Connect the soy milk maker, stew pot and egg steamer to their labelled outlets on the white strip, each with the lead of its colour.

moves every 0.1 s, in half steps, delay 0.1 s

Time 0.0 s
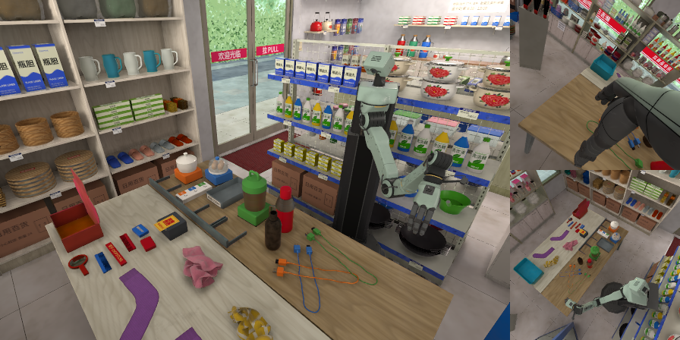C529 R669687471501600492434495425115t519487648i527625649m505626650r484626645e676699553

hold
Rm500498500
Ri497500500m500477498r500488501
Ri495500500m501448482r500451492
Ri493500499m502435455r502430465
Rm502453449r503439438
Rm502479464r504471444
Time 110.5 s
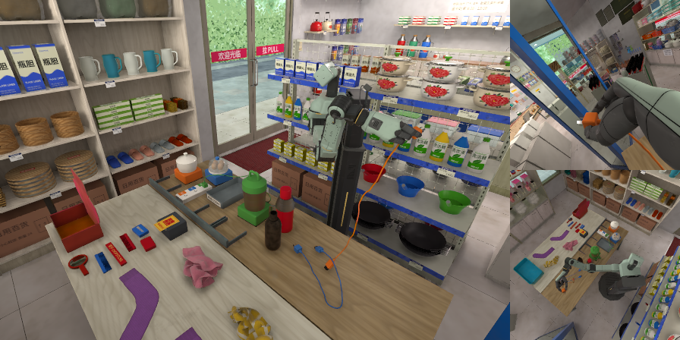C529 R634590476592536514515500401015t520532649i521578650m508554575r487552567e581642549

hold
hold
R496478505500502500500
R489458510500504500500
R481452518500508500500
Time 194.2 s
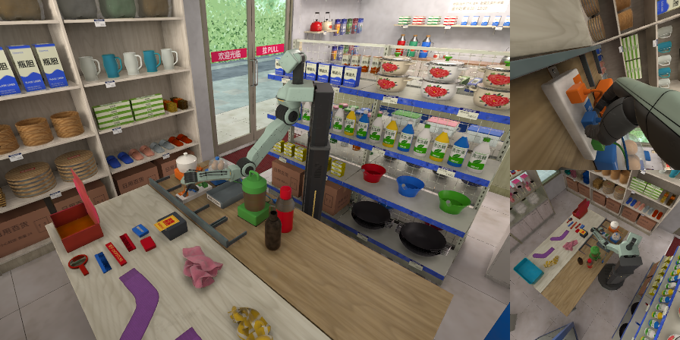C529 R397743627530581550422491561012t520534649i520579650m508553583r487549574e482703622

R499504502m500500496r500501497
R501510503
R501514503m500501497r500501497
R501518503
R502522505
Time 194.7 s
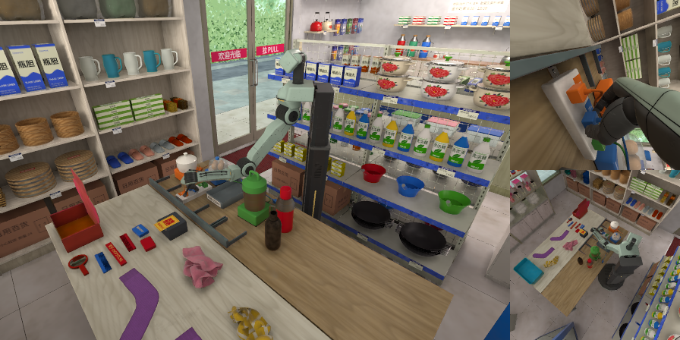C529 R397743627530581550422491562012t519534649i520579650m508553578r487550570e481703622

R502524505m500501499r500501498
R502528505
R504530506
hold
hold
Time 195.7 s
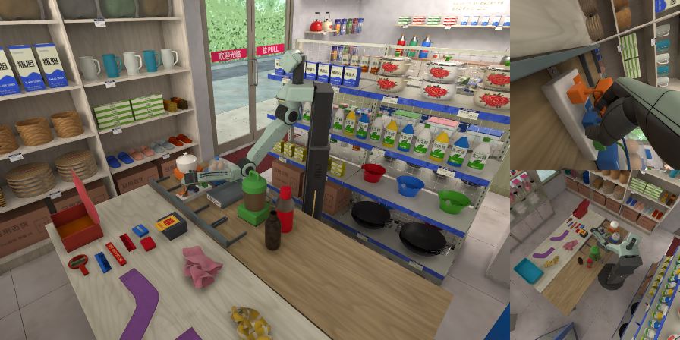C529 R397744627529581550423489562015t519532648i520580649m508553582r487549574e482703622

R494438493496496500500t501491500i499509500m500500503r500499505
R496432498487490500500t500497500i499503500m500500503r500499503
R498440508480482500500i500499500m499500505
R503452517478478501500
R507464519475474502500t500501500
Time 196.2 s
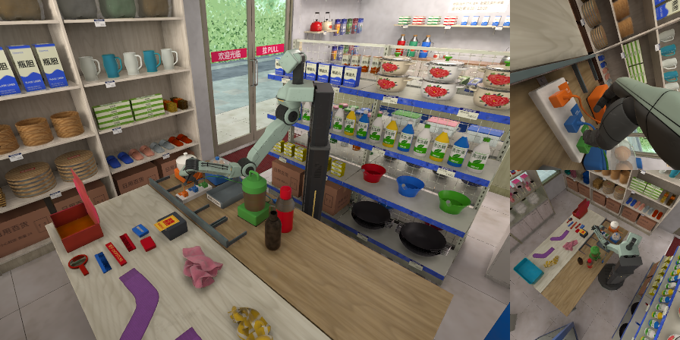C529 R396729627524587543416496555028t519524648i519589650m508552588r487548580e482705624

R511470518476472504500m500500501
R515468516478474505500
R516468514478474505500
R518470513478472505500
R521472512478472505500
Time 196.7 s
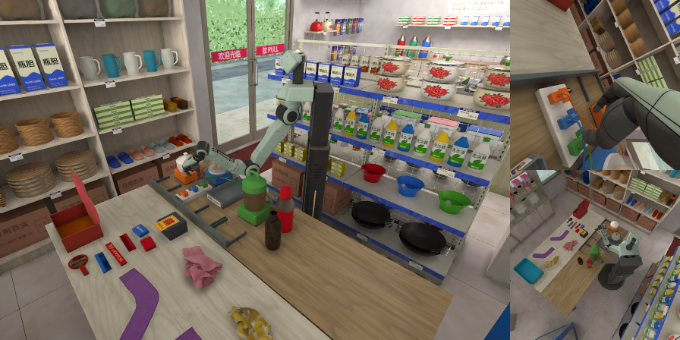C529 R399720630510596527405502530027t520524648i520588650m508552589r487548580e488713634

R522472510479474503500
R523474508479472503500
R525476507478472505500
R528478506477472507500
R534480503477472507500
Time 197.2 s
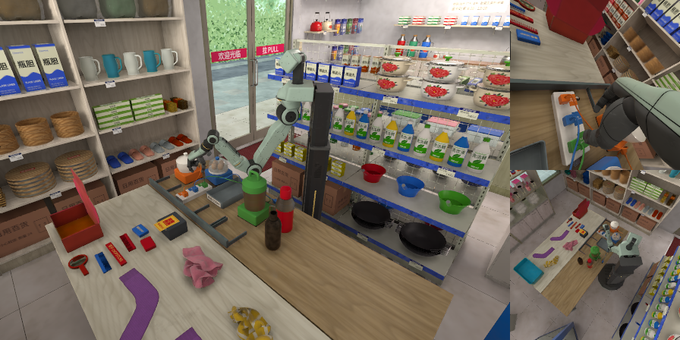C529 R405713632500600508400499503027t520524648i520588650m508552589r487548580e492717643

R542484495479472508500
R551492484481472509500
R563498468484474515500
R573504452487474518500
R574506446490478517500
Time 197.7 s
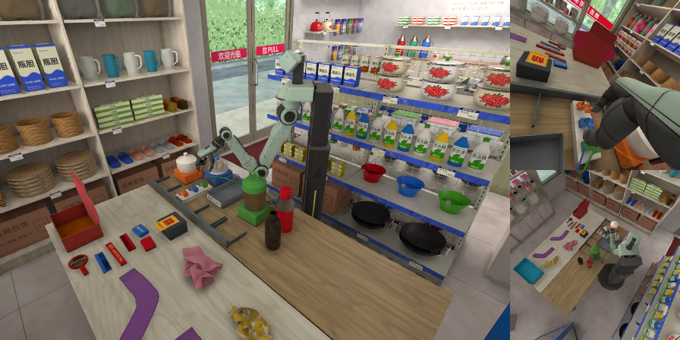C529 R419710626488599489404486477027t520524648i520588650m508552589r487548580e504724651

R566508447492482516500
R542506467495490511500
R514504489497496503500
hold
R497502501
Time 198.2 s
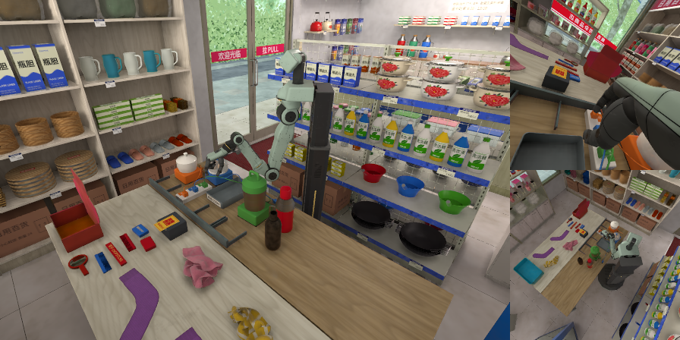C529 R430711617479596482409474467027t520524648i520588650m508552589r487548580e521730651

hold
B495500500
B486500500
B476500500
B466500500
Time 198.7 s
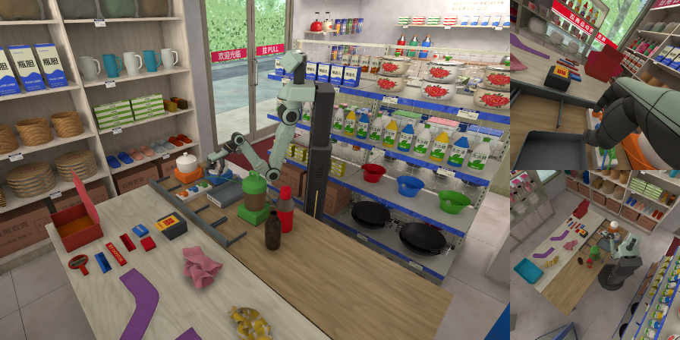C529 R434711616480596482409475467027t520524648i520588650m508552589r487548580e524730651

B457500500
B450500500
B446500500
B444500500
B444500500
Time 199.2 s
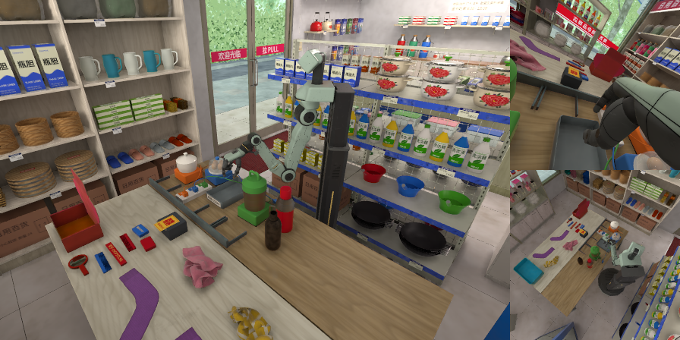C529 R460711613480596482409475467027t520524648i520588650m508552589r487548580e548730648

B447500500
B452500500
B459500500
B467500500
B477500500
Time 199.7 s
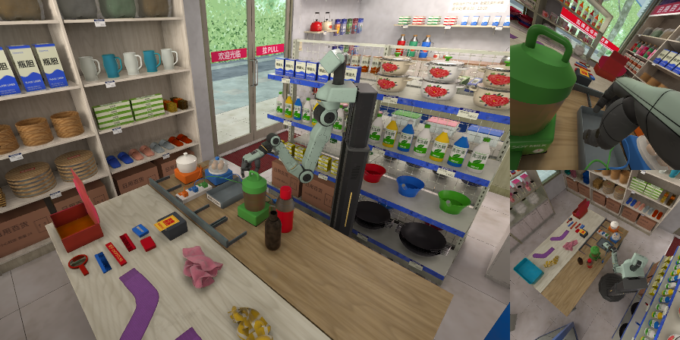C529 R487711610479596482409474467027t520524648i520588650m508552589r487548580e576730645

B488500500
hold
hold
hold
hold
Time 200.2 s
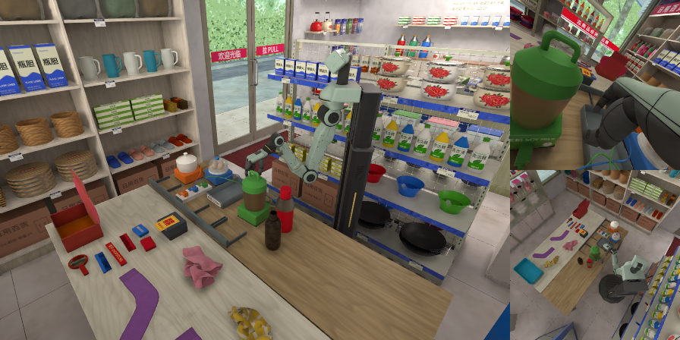C529 R491711609480596482409475467027t520524648i520588650m508552589r487548580e583730644

hold
R524518500501488494500t500502500i500497500
R548538500501476487500t500505500i500495500m500500499r500500499
R563548503500470485500t500500501i500499500m500501500r499500500
R570552502499468484500t500503500i500497500r499500500
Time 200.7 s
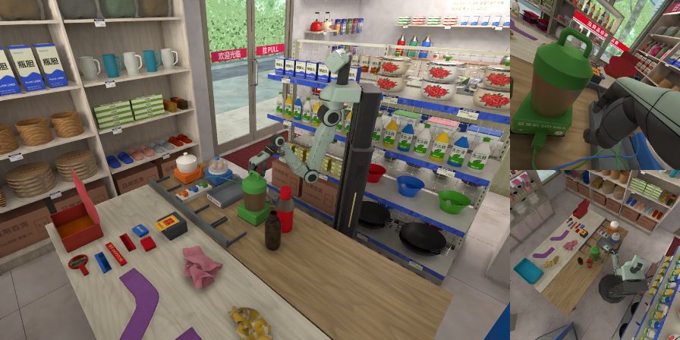C529 R499716609488597481412480456022t520527648i520585650m508552589r487548579e586731645

R570552502499468484500t500499500i500501500m500500501r500500501
R567552498499466482500
R560552490499466482500
R554548483499466482500
R545540479502468481500
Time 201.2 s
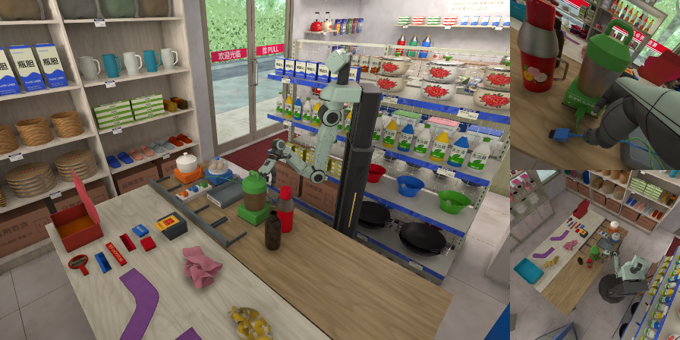C529 R518731608509598480428492431024t520526649i520586650m508552590r487548580e597733648

R532536479503472484500
R518538484501480487500
R510540492502488492500
R506526496500494496500
R503508499
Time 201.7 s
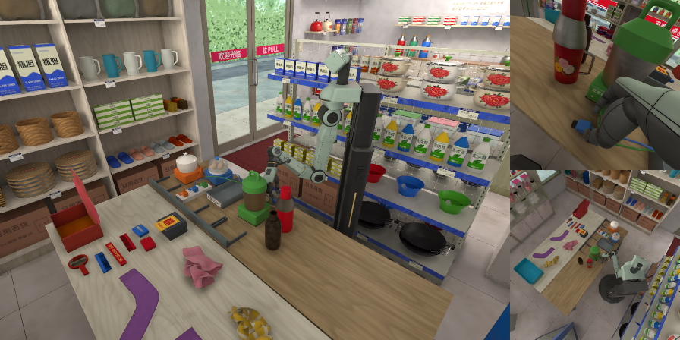C529 R526742604524596485443501418024t520526649i520586650m508552590r487548580e597733648

hold
hold
R503524497499500502500
R509550495497500503500
R511550496
